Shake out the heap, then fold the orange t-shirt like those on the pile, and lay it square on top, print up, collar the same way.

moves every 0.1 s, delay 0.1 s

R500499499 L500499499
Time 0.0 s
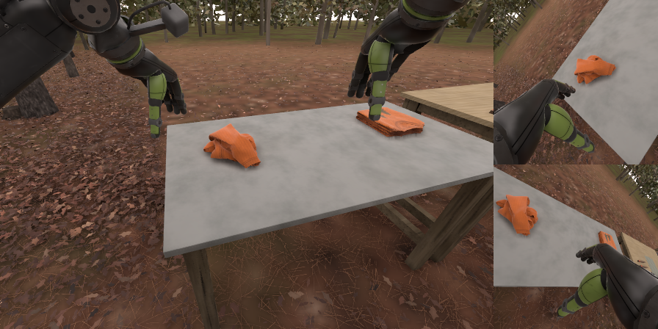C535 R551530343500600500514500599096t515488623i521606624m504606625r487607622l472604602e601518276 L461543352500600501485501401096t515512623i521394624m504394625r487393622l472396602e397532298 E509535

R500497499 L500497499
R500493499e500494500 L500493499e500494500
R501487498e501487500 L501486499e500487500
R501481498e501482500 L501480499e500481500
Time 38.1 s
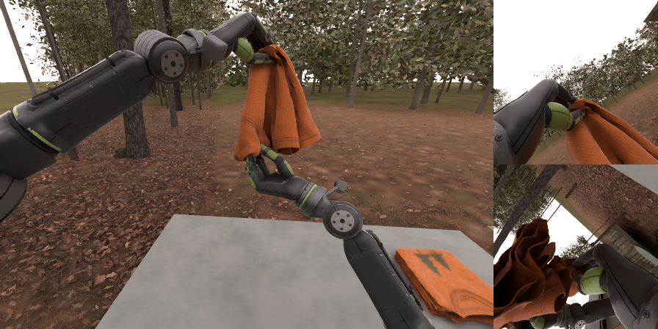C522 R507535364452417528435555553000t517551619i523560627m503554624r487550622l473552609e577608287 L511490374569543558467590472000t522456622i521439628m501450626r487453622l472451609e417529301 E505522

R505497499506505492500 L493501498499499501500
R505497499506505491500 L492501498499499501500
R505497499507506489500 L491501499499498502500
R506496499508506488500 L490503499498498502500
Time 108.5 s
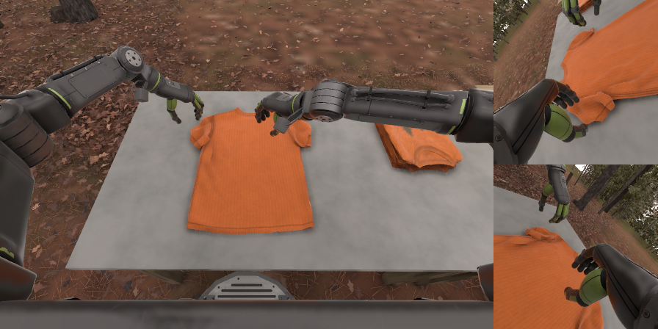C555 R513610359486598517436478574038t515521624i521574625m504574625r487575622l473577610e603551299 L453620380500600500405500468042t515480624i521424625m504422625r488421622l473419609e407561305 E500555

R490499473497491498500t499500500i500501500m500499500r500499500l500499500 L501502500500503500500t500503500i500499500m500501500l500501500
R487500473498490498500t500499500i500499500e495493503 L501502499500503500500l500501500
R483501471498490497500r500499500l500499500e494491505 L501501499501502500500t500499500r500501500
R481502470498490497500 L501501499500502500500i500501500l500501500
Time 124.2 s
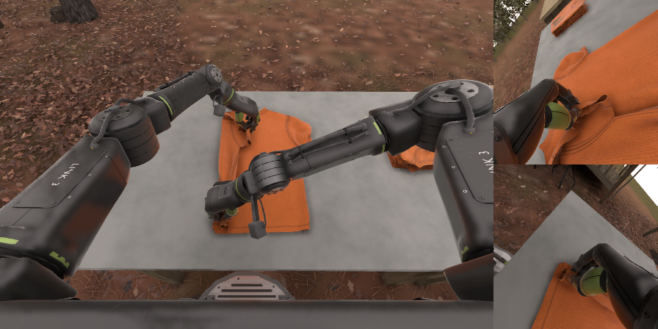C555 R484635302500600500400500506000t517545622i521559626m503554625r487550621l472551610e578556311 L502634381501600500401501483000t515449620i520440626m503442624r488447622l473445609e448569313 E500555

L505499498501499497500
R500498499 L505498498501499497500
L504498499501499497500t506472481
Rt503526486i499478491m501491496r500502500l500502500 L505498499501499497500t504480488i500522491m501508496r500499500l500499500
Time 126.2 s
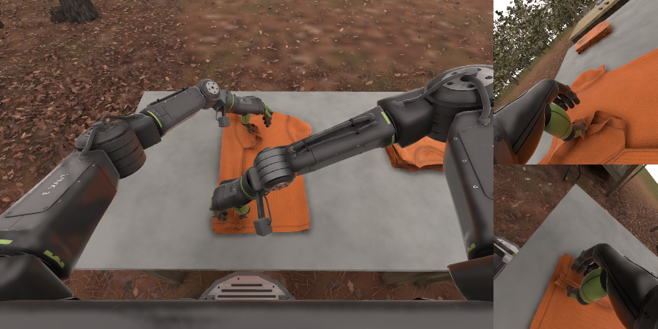C555 R491633302509600499401509506030t514525624i521569625m504569625r487569621l472572610e579550311 L513631382531595509409532473037t515479624i521427625m504427625r488426622l472425609e439576311 E500555

R508498499500500498500 L510498500501498497500
R508499499500500498500 L510498500501498497500
R508499499500500498500 L511498499501498498500t500501500i500499500m500499500l500499500
R509499499 L510498499501498499500
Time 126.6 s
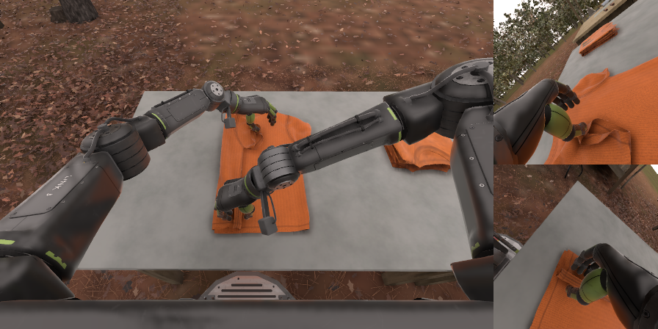C555 R494632302512599499401512506030t514524624i521569625m504569625r487569621l472572610e581548311 L518630382534593511411536472038t515480624i521427625m504426625r488426622l472424609e441577310 E500555

R509498498500500499500 L508498499501498499500
R509498498500500499500 L506498499
R509498499i500501500m500501500r500501500 L504497499500499499500
R510495500 L501494498500498499500
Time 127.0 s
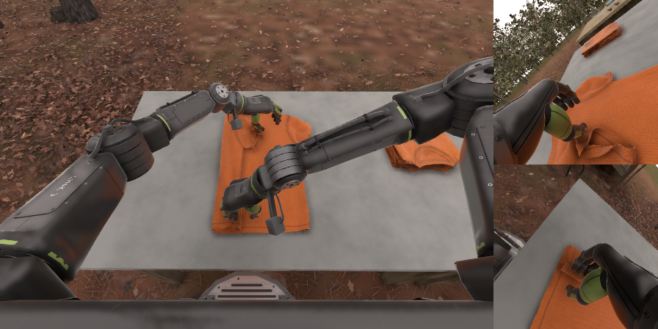C555 R498632302513599499401513506030t514524624i521569625m504569625r487569621l472572610e584547309 L521630382535593512412537470040t515480624i521426625m504426625r488426622l472423609e442578310 E500555

R510492500500500501500t501499500r500501500l501501500 L500491497500498500500
R510488500500500502500r500501500 L498487497
R511484501500501503500t500498500i500501500m500501500r500501500l500502500 L498483497500499501500
R512481503500502504500r500501500 L498481497499498501500
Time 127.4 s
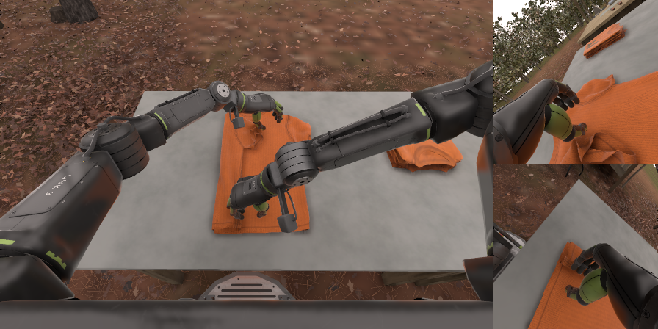C555 R503628303511599499401511507032t515524624i521570625m504570625r487571621l473572610e591543306 L521626382535593513413537468040t515480624i521426625m504426625r488426622l472423609e438575311 E500555

R512481504500502504500i500501500m500502500r500501500e518485488 L498481495499498501500
R513483504501501503500i500501500r500501500 L498482495500499501500
R514485504501501502500t500499500i500501500r500501500l500501500 L497483495500500502500
R518487506500502502500i500501500r500501500 L496485493e492485503
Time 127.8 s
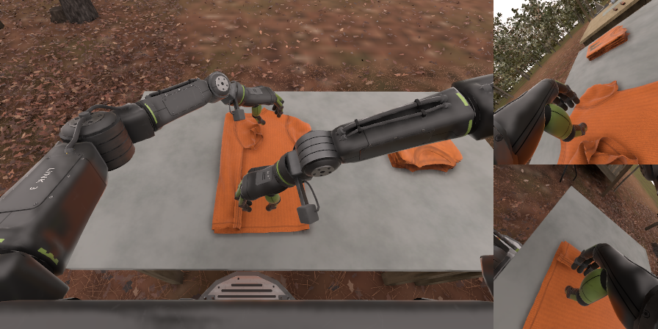C555 R509621305506600500401506509035t515522624i521571625m504572625r487572621l472574610e599538300 L521619380533594513413535466040t515480624i521426625m504426625r488426622l472423609e434569312 E500555

R523489509t500498500i500501500m500501500r500501500l500502500 L494486491499500501500i500501500m500501500l500501500
R529490512500502501500i500501500r500501500 L491487489499500502500
R533490516500502501500i500501500m500501500r500502500 L488487486499500502500t500498500r500501500
R537491519500502501500i500501500 L484486484499500502500t500499500
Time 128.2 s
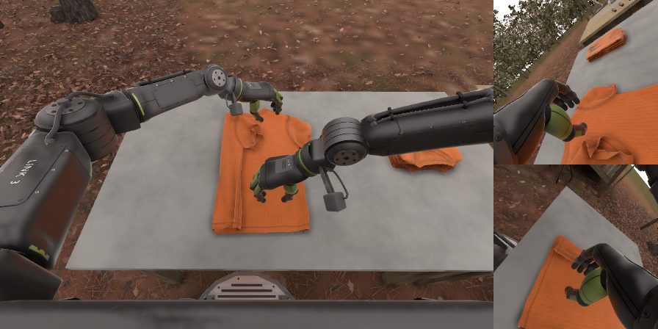C555 R520616310504600500401504512037t515521624i521573625m504573625r487573621l472576610e611537290 L517613377530595512412532465039t515480624i521426625m504426625r488426622l472424609e426562312 E500555

R540491522500502501500t500498500i500501500m500501500l500501500 L482487482499501503500t500498500
R541491524500502500500i500501500 L479487480499501503500t501500500i500501500m500501500
R541492526500502500500i500502500m500502500r500501500l500502500e517506478 L478487478499501503500t500499500i500501500l500501500
R539493528500502500500i500501500m500501500e510504485 L476487477499500502500
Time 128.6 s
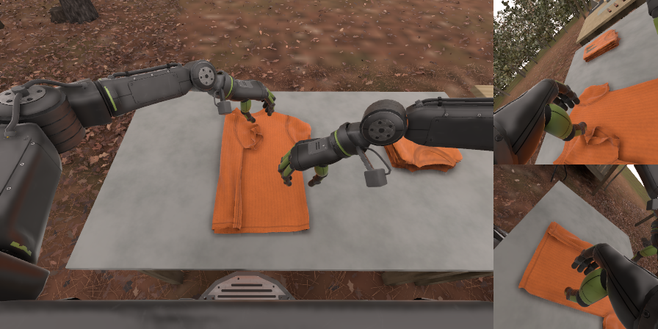C555 R537613320502600500401502515040t515519624i521574625m504574625r487575621l472576610e621540278 L509608369526596511410528466037t515479624i521427625m504427625r488427622l472424609e415555310 E500555

R536493530501502500500t500499500i500501500m500501500r500501500e506505491 L475487476498500502500r500501500e473482489
R531494530501502500500m500501500e503504496 L473488475498501503500i500501500m500501500
R527495530500503501500t500498500i500501500r500501500l500501500 L473487475499501503500t500499500i501500500r500501500l500501500
R519497529500503501500i500501500m500501500 L473490474498501503500i500501500
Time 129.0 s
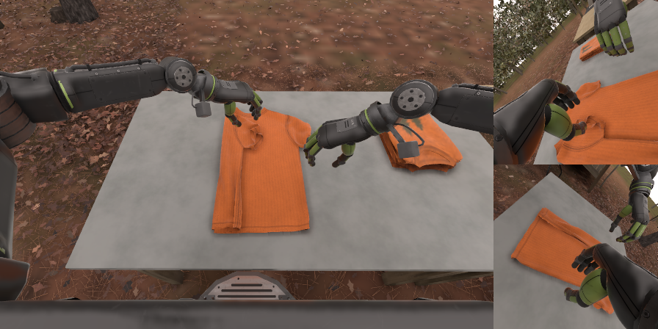C555 R553610334501600500402501519042t515518624i521575625m504576625r487576621l472578610e623542276 L498603359522597509409524466035t515478625i521428625m504428625r488427622l472425609e403547304 E500555

R512498529500503500500 L474489475498501503500r500501500
R506499531501503500500 L474490476498501503500m500501500
R501501533501503501500 L475491477498501503500t500499500r500501500l500501500
R500503536501503502500e483504524 L477491478i500501500e480492481
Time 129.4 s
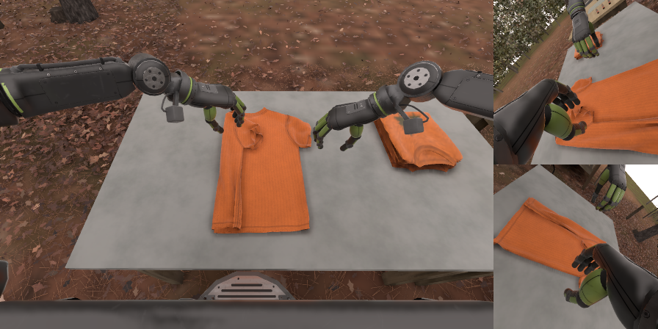C555 R558610347499600500403499523044t514517624i521576625m504576625r487576621l472578610e619544283 L487599348518598507408519466034t515478625i521429625m504429625r488428622l472426609e392544296 E500555

R500504540501503503500e479505526 L478491479499501502500i501500500r500501500
R501505541502504503500 L480493481499501502500i500501500m500501500
R501506539502504502500 L483494483498500502500t500499500l500501500
R500505535502503502500 L486494485499500502500i500501500
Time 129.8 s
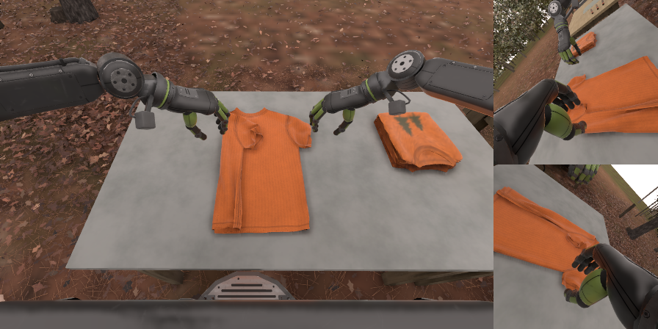C555 R558612365494600501404494528044t514517624i521576625m504576625r487576621l472578610e610548293 L478596340515599506407516467033t515477625i521429625m504430625r488429622l472427609e385542288 E500555

R500504530501503502500 L488495488t500499500r500501500
R501503522501502501500 L491497491499501501500i500501500m500501500
R500502514501501501500 L495498494
R500500506
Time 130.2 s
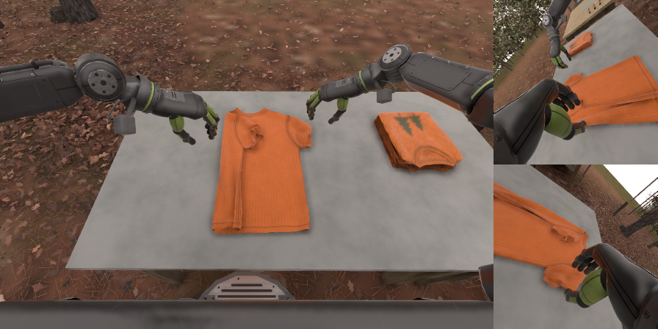C555 R558614377492600502405492531044t514517624i521576625m504576625r487576621l472578610e602553300 L473595336513599505407514467031t515476625i521430625m504430625r488430622l472427609e382542284 E500555

hold
R500499499 L500499499
hold
R500499499
hold
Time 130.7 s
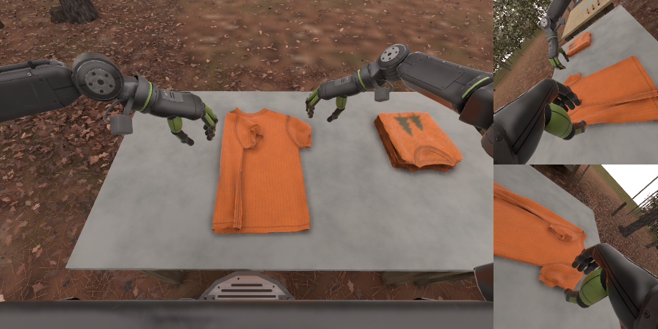C555 R558615378492600502405491531044t514517624i521576625m504576625r487576621l472578610e601553300 L473595335513599504407514467030t515476625i521431625m504431625r488430622l472427609e382542284 E500555

hold
L500499500
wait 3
R500499499 L503500497
R499500499 L507502495
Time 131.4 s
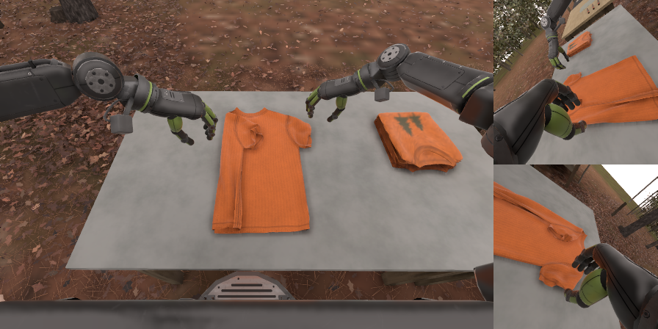C555 R558615378492600503405491531044t514517624i521576625m504576625r487576621l472578610e601553300 L473595336513599504407514467030t515476625i521431625m504431625r488430622l472427609e382542284 E500555

R499502499 L513504493500501501500
R499503500500499499500 L518505490500502502500
R499504500 L523507487500502502500e514493515
R499505500500499499500 L528509485500502502500e517494518
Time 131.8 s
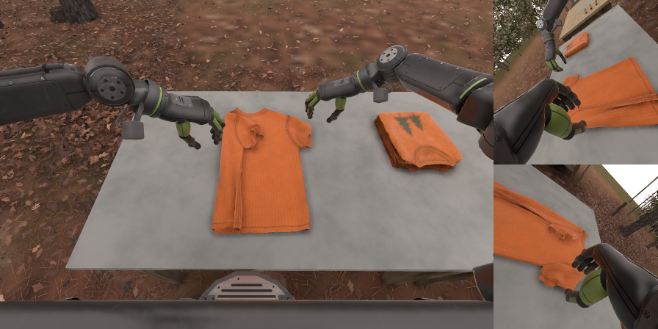C555 R558616378492600502405492530044t514517624i521576625m504576625r487576621l472578610e600554301 L479597332511599504406512469030t515476625i521431625m504431625r488430622l472427609e386540289 E500555

R498506500500499499500 L532510483500503502500e522494521
R498507500500498499500 L535512481499504502500e525495523
R498508500500498499500 L537513480499504502500e530496525
R498507501500498499500 L539514479500504502500
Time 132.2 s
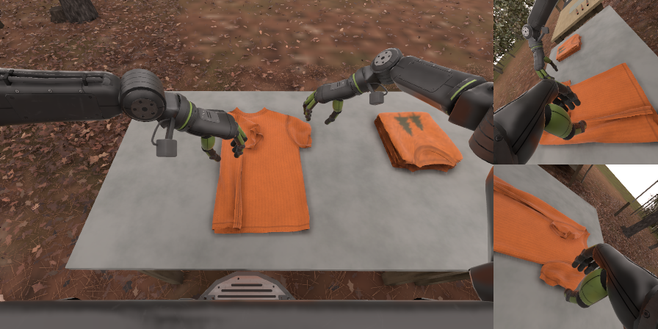C555 R557619379494600502404493528044t514517624i521576625m504576625r487576621l472578610e598556302 L493602325508600502404509474030t515476625i521431625m504431625r488430622l472427609e397538298 E500555

R497508501500498498500 L539515478500504503500
R497508501500498498500 L540515478500504503500
R497509500499498498500 L539516479500504502500
R497509500 L538516480499504502500
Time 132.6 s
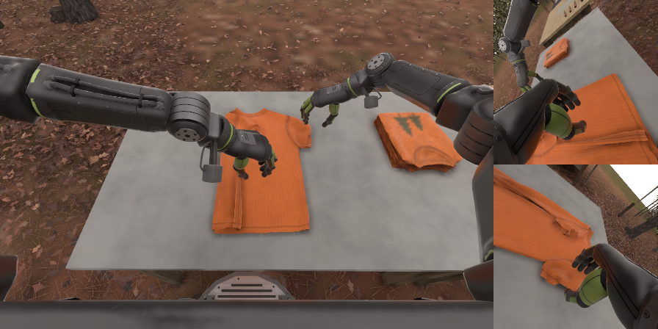C555 R556624379496600501403496526044t514517624i521576625m504576625r487576621l472578610e594558304 L510609316504600501402504480030t515476625i521431625m504431625r488430622l472427609e414540309 E500555

R497508501500498499500 L535516481499503502500e540510515
R497507501500498499500 L533515482500503501500
R498507500500498498500 L529514484500503501500
R497506500 L526513486500503501500
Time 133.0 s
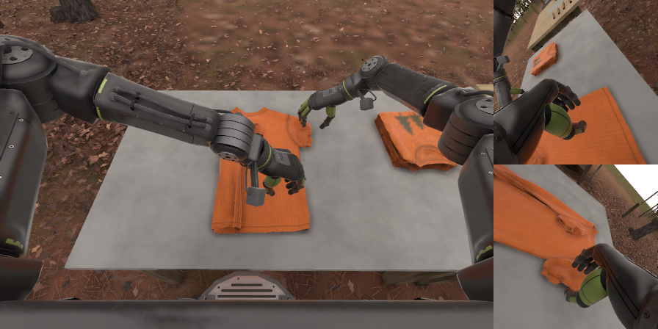C555 R555627380497600500403497523044t514517624i521576625m504576625r487576621l472578610e590560306 L525615308501600500401501485030t515476625i521431625m504431625r488430622l472427609e430544314 E500555

R497507500500499499500 L520513489500503501500
R498505500500498499500 L515512492501503500500
R497504500 L511512494
R498503500500499499500 L508512495500502500500
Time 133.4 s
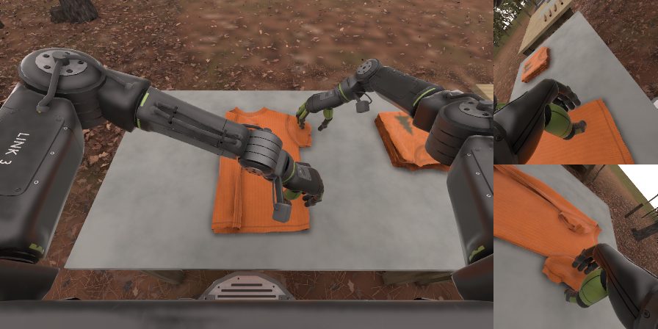C555 R555630381499600500402499520044t514517624i521576625m504576625r487576621l472578610e586562307 L534621304500600500401500489030t515476625i521431625m504431625r488430622l472427609e439549315 E500555

R498502499 L507512495500502500500
L507512496500502499500
L506512496500502499500
L505511497501502500500
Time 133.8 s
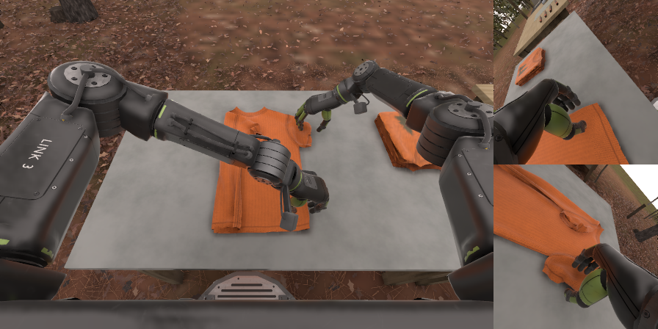C555 R554631381499600500402499520044t514517624i521576625m504576625r487576621l472578610e585563308 L537627302500600500400500492030t515476625i521431625m504431625r488430622l472427609e443554315 E500555

L505510497
L504509498500501500500
L502506498
L500503498
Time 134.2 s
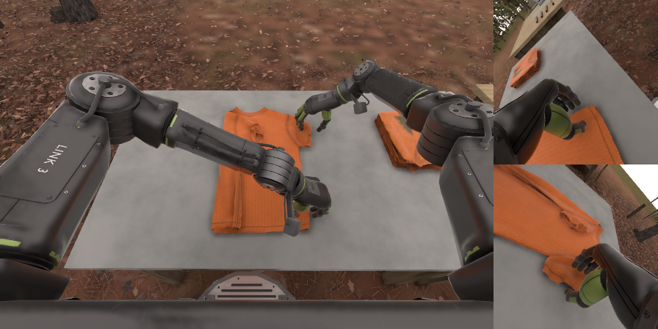C555 R554631381499600500402499520044t514517624i521576625m504576625r487576621l472578610e585563308 L540632302500600500400500494030t515476625i521431625m504431625r488430622l472427609e445557315 E500555

L500501499
hold
L499499499
hold
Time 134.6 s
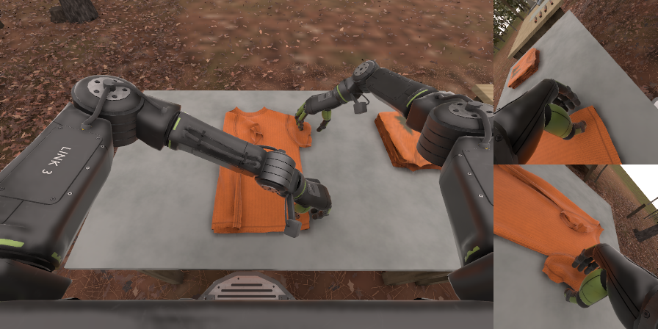C555 R554631381499600500402499520044t514517624i521576625m504576625r487576621l472578610e585563308 L540632301500600500400500494030t515476625i521431625m504431625r488430622l472427609e446557315 E500555

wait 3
R498498498 L498498499
hold
L499499499
Le502496500
hold
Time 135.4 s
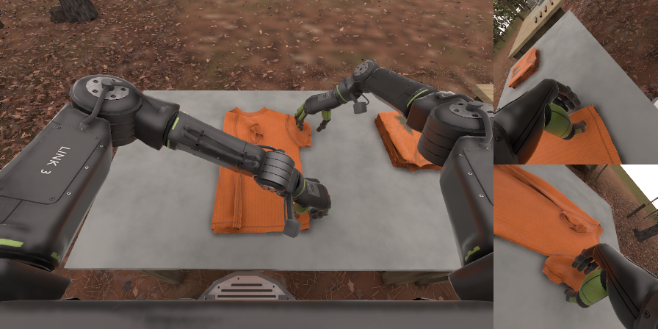C555 R554631381499600500402499520044t514517624i521576625m504576625r487576621l472578610e585563308 L540633302500600500400500494030t515476625i521431625m504431625r488430622l472427609e446557315 E500555

R499499498 L500499499
R499502498 L500502498
R499503499 L502502499
R499505499 L502503499
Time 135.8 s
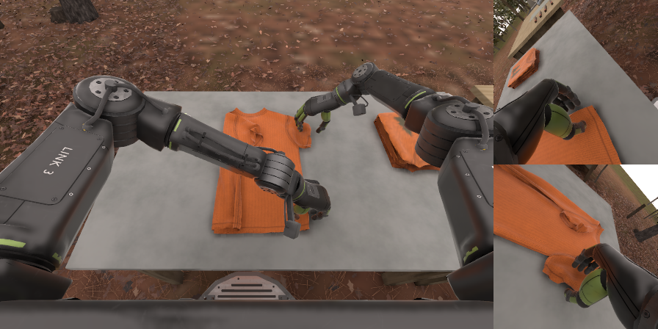C555 R554633381499600500402499520044t514517624i521576625m504576625r487576621l472578610e584564308 L540634301500600500400500494030t515476625i521431625m504431625r488430622l472427609e446558315 E500555

R499506498 L501504498
R499507498500500499500 L501505498
R499507499 L500506498
R499506499 L499506499
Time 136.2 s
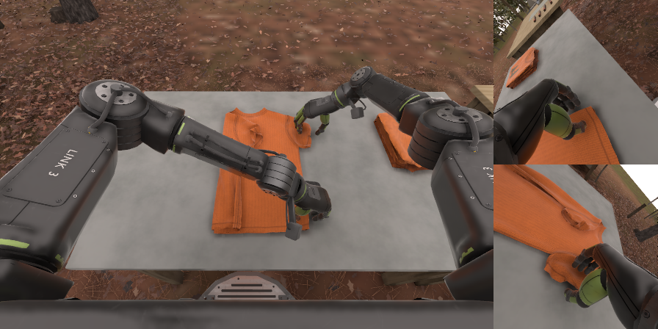C555 R554636381500600500402500520044t514517624i521576625m504576625r487576621l472578610e581567308 L541636301500600500400500494030t515476625i521431625m504431625r488430622l472427609e447560315 E500555

R499505499 L499506499
R499503499 L500504499
R499501499 L500502499
R499501498
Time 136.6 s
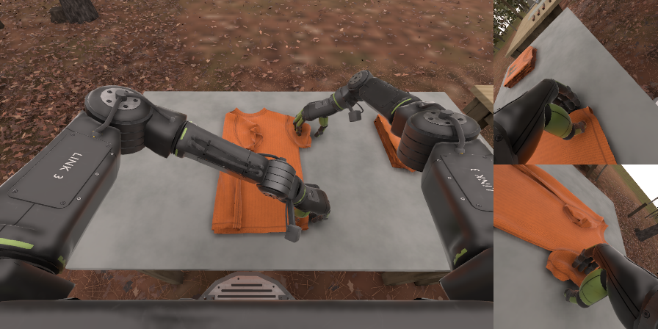C555 R554639382500600500402500520044t514517624i521576625m504576625r487576621l472578610e579568309 L541639301500600500400500494031t515477625i521431625m504431625r488430622l472427609e448561315 E500555

hold
Lt501498500
Ri500501500m499502501
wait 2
Rr500497500l500497500 Lr500502500l501503500
Rt501509499i500496499m500499500r500495500l500495500 Lt501492499i500503500m500502500r500506500l501506500
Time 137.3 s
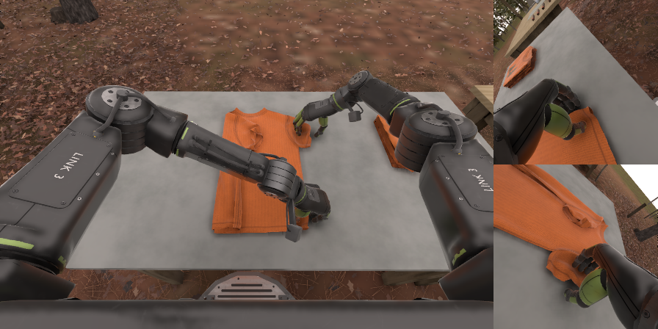C555 R554639382500600500402500520044t514517624i521576625m504576625r487576621l472578610e579569309 L541639302500600500400500494031t515477625i521431625m504431625r488431622l472428609e448561315 E500555

Rt501502500i500498500r500499500l500499500 Lt500498500i500502500m500501500r500501500l500501500
Rt501512499i500494500m500497500r500497500l501497500 Lt501491498i500504499m500502499r500504500l500504500
Rt500500501i500498501m500498501r500499500l501500500 Lt501500500i500499500m499500500r499500500l500501500
Rt500509498i500496499m500498500r500497500l500497500 Lt501492498i500503499m500502499r500504500l500504500
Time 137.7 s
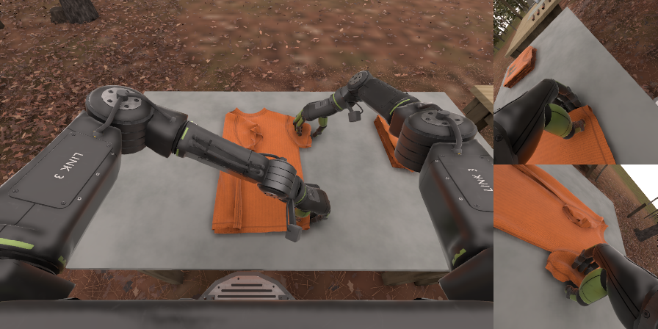C555 R554639382500600500402500520032t516526624i521572625m504573624r487572621l473574610e579569309 L541639301500600500400500494023t515471624i521434625m504433625r488435622l472433609e448561315 E500555

Rt499496501i500500501m500499501r500501500l500500499 Lt501485496i500507498m500504499
Ri500501500m500499501 Lt502476492i499512497m501506498
Rl500501500 Lt502483494l500502500
Rt500498500m500499501 Lt501495499i500504500m500503500r500502500l500503500
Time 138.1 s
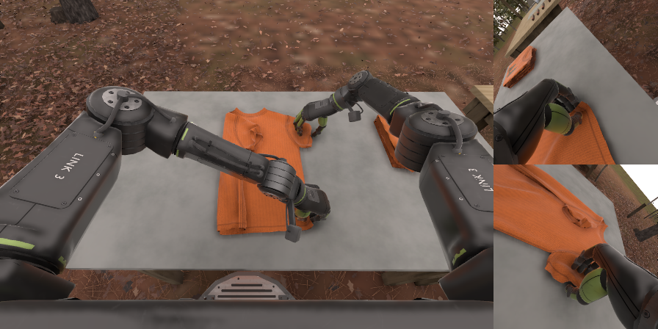C555 R554639382499600500402499520035t515523624i521572625m504572625r487573622l473574609e579568309 L541639301500600500400500494001t516455619i520440623m504438623r488438622l472435609e448562315 E500555

Rt500501500i500498500m500497500r500498500l500498500 Lt500501501i500503500m500501501r500502500
Rt501508499i500497500m500499500r500494500l500495500 L498499499t500503502i500501500m500500501r500501500l500501500
R499501498t501502500i500498500m500498500r500498500l500499500 Lt499509503i500497501m500498501r500498500l500497500
Rt501509498i500496499m500497500r500495500l500496500 Lt499513503i500495501m500497501r500496500l500495500
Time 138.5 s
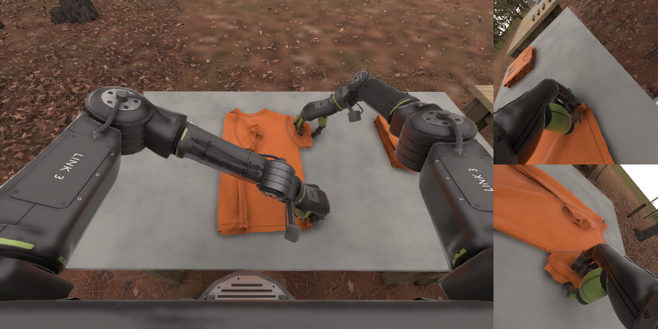C555 R554639382500600500402499520028t515527624i521570625m504570625r487569622l472571609e579569309 L541639301500600500400500494005t516459622i521441624m504438624r488439622l472437609e448562315 E500555

Rt500497500i500500501m500499500r500501500l500501500 Lt499513503i500494502r500496500
Ri500501501m500500501 Lt500511502i501494501
R500500497t499496501m500501501r500499500l500499500 Lt500505501i500497500r500503500l500503500
Rt500509499i500496499m500499500r500495500l500495500 Lt500502501i500500501m500501500r500501500l500501500
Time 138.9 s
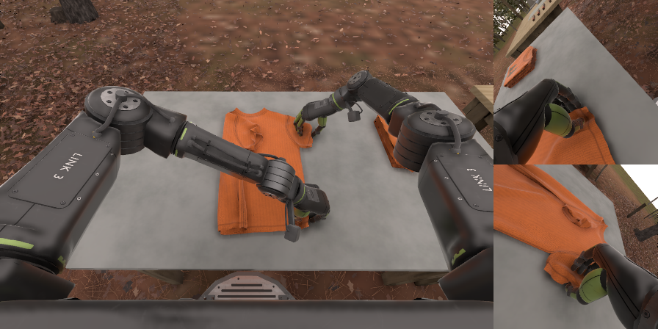C555 R554639382500600500402500520029t515525624i521568626m504569625r487569622l472571609e579568309 L541639301500600500400500494020t515470624i521435625m504436625r488436622l472433609e448562315 E500555

Rt502521495i500490497m500495499 Li500502500
Rt500501501i500497500m500497501r500499500l500499500 Lt501492498i500504499m500502499r500503500l500503500
Rt500505499i500496499m500498500r500497500l500497500 Lt503476492i500512496m500507498r500505500l500505500
R499500498t502516494i499489497m500495499r500496500l500496500 Lt505464483i499517493m500510496
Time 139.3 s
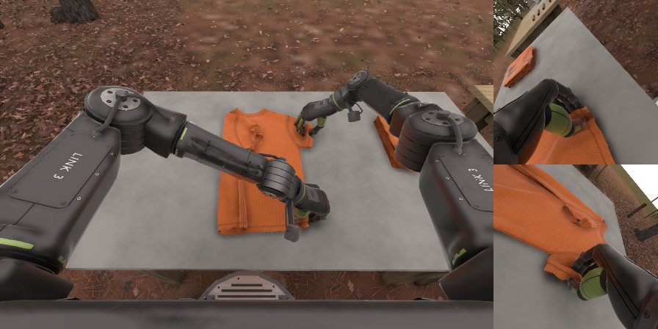C555 R554639382500600500402500520015t515534623i521563625m504565625r487564622l472567609e579568309 L541639301500600500400500494007t516461622i521440624m504439624r488439622l472437610e448562315 E500555

R499500498t504533484i499481493m500491497r500495500l500495500 Lt505466481i499518492m500510496
Rt503524488i499486495 L499499499t504473484i499517493m500508497r500502500l500502500
Ri500485495m501494498r500497500l500497500
Rt503520490i500485495 Lt504473484i499519492m501508497r500502500l500502500
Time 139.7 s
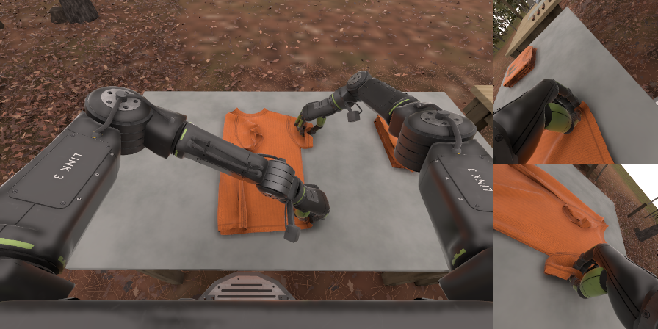C555 R554639382500600500402500520000t516544620i521559624m504560623r487559622l472561609e579569309 L541639301500600500400500494000t516454620i520441624m504443623r488442622l472440609e447562315 E500555

R498499498t503522488i499483494m500494498r500498500l501497500 L499499499t504472484i499520492m501508497r500502500l501502500
Rt504527485i498480492m500492498r500498500 Li500521492m501509497r500502500l501502500
Rt503525486i499481493r500497500l500498500 Lt505474485r500502500l500502500
R499499498t505528484i501480491m501492497l500498500 Lt505472483i504522491r500502500l500502500
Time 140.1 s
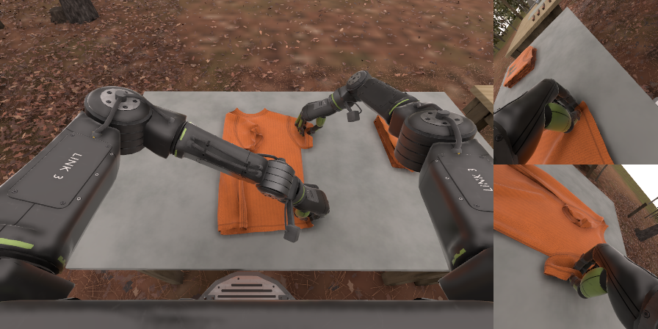C555 R553639382500600500402500520000t515544621i519558625m504558623r487557622l473558609e579568309 L541639301500600500400500494000t515454620i516440624m504444624r488445622l473443610e447562315 E500555

Rt506531481i501477490m501491496r500498500l500498500 Li504522491m501509496r500502500l500502500
Rt504530482i498478490r500498500l500498500 Lt504473484m500509496
Rt504531481m500491496 Lt502472483m500508496r500502500l500502500
Rt505532480i498476489m500490496l500499500 Lt502471481i492522490m500509496
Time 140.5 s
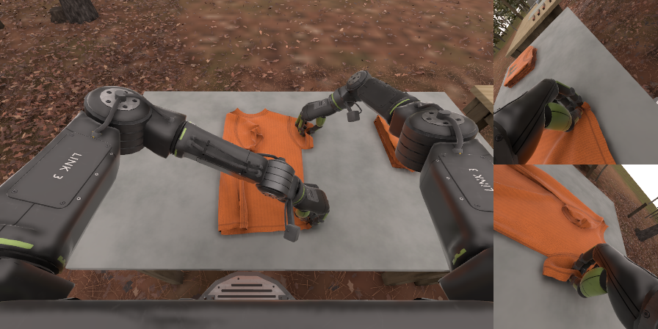C555 R553639382500600500402500520000t515545621i519558625m505558623r487554622l472556609e579568309 L541639302500600500400500493000t519452620i528441625m504447623r488447622l472445610e447562315 E500555

Lt502470481i492523490
Rt506532480 L499500499
Rt505533479i497475489m500490496r500499500l500499500 Lt504470480i495525489m501509496r500501500l500501500
Lt504469480i496526488
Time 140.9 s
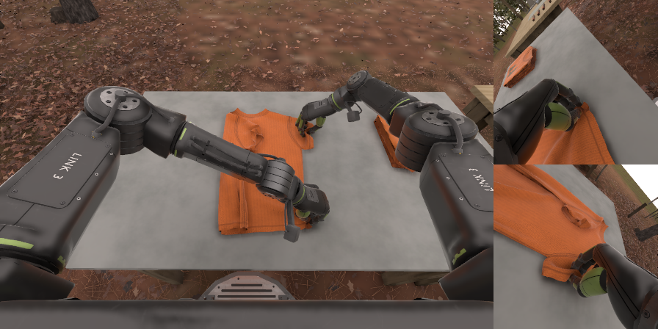C555 R553639382500600500402500520000t517545621i523558625m504557624r487554622l472555609e579568309 L541639301500600500400500494000t517451620i523440626m503447623r488448622l472446610e447562315 E500555

Rm501490496r500498500l500499500 Lr500501500
R499500499t505534479i498474488m501490496l500499500 Lr500501500
Ll500501500
Rm500489495l500499500
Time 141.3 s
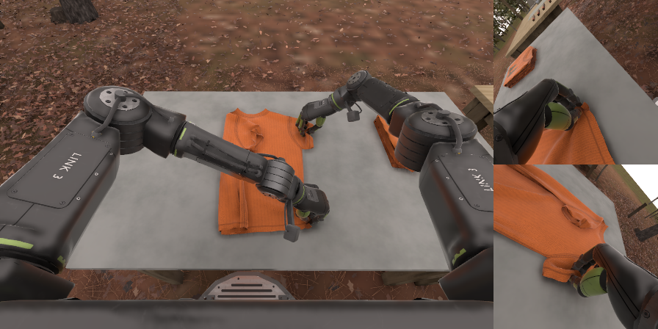C555 R553639382500600500402500520000t516545622i522558626m504556624r487552622l472554609e579568309 L541639301500600500400500494000t517451621i523440626m504447624r488449622l472447610e447561315 E500555

Rt505535478r500499500l500499500
Rm501489495
Ri497473487l500499500
hold
R499497498t505536477 L499499500
R498494498r500499500 L499497499
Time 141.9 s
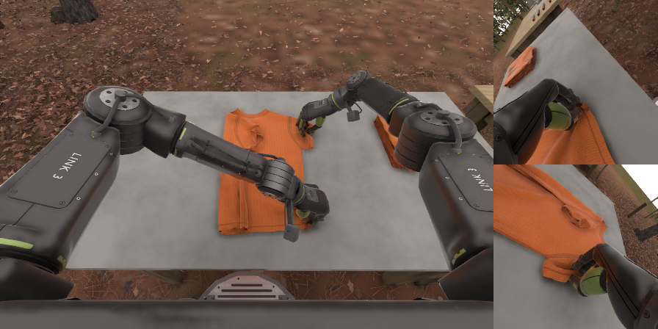C555 R553638382500600500402500520000t516545622i522558626m504556624r487551622l472553609e579568309 L541639301500600500400500494000t517451621i523440626m504447624r488449622l472448610e447561315 E500555

R498491498 L499496499
R497489498 L499495499i496527488
R497488498 L498494499
R495488498 L498494499m501510495
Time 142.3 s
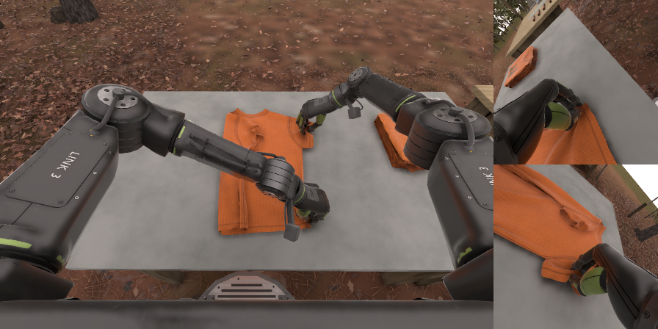C555 R552635381500600500402500520000t516545622i522558626m504556624r487550622l472553609e582566308 L540637301500600500400500494000t517451621i523440626m504447624r488449622l472448610e447560315 E500555

R495487498 L497494499r500501500
R494487498 L497493499
R492487498 L496493499t505468479
R490486499500500501500 L496493499500501500500
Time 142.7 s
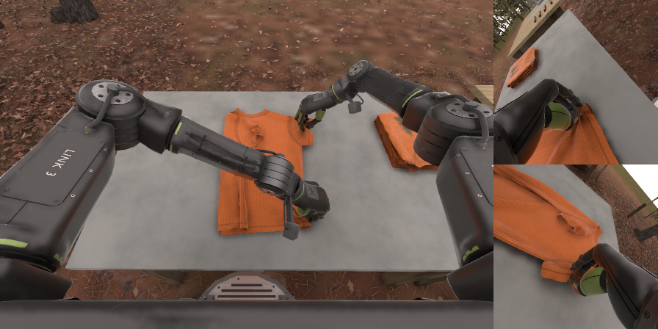C555 R550630381500600500402500520000t516545622i522558626m504556624r487550622l472553609e584562308 L539635301500600500400500494000t516451621i523440626m503448624r488450622l472448610e445559315 E500555

R489485499 L495493499
R488486498500501500500 L495493499
R487487498 L494493499
R485487498e498492501 L493494498
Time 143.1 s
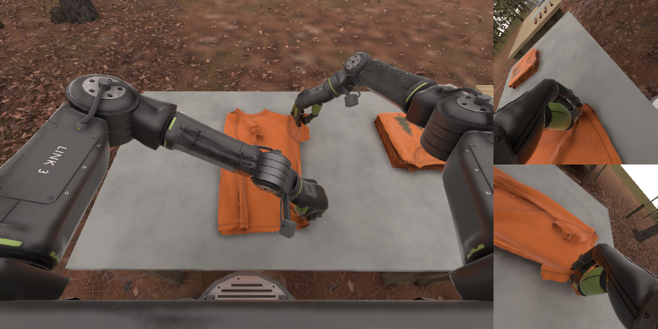C555 R545625381500600500402500521000t516545622i522558626m504556624r487550622l472553609e585559308 L537632301500600500400500495000t516451621i523440626m503448624r488450622l472448610e443556315 E500555

R483488499500500501500e495491502 L492494499
R482488499 L492494499
R481489498500501500500 L492494499500501500500
R480490498 L492495499
